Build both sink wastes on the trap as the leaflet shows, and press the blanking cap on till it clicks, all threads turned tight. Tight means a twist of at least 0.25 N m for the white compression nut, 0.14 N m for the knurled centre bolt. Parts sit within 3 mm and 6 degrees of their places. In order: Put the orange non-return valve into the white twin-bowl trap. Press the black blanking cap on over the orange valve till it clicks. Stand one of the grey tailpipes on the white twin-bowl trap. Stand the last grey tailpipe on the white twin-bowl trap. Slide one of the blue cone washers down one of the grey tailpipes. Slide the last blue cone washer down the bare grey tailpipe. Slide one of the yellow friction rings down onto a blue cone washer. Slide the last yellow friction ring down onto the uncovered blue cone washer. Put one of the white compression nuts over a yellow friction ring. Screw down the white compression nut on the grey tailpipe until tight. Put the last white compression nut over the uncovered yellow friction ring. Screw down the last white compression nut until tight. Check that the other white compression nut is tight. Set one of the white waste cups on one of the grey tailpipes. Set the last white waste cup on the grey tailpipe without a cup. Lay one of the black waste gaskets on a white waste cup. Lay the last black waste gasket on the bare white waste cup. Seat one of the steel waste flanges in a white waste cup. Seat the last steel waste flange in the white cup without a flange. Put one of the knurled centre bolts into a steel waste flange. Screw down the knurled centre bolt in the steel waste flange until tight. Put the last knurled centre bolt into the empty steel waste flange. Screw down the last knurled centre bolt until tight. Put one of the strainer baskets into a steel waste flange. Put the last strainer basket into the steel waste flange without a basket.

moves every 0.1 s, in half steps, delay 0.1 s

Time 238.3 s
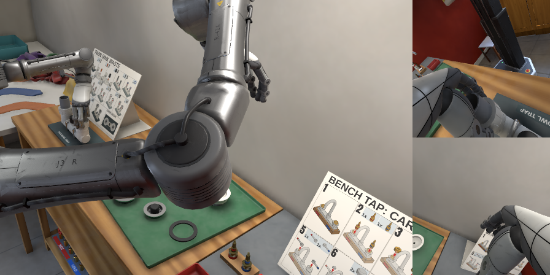C531 R520587444500600500589500545104t509490633i525612635m507613635r489613631e496567350 L386681581500600500486500599052t513484634i526415636m506416635r489453560e323624549

L499496497501450498500t500501500i500499500
L497498496501426498500t499505500i500495500m500496500
L497498496500408500500t499504500i499495500m500495500r500502505
L496496498500396500500i499497500m500496500e411488467
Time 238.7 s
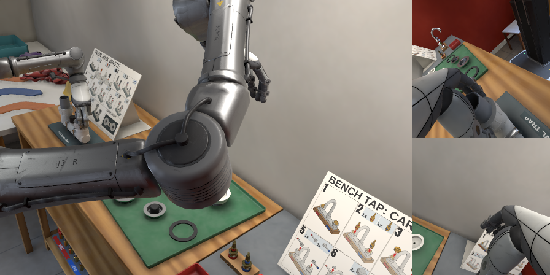C531 R520587444500600500589500545104t509490633i525612635m507613635r489613631e496567350 L386681581499600500448500585058t513486634i527412635m506413635r489453560e315620548

L497496496501392498500m500499500r500501506
L497496496502392496500r500501506
L499498497502392496500r500501505
L499498497501394498500r500501504e436498458
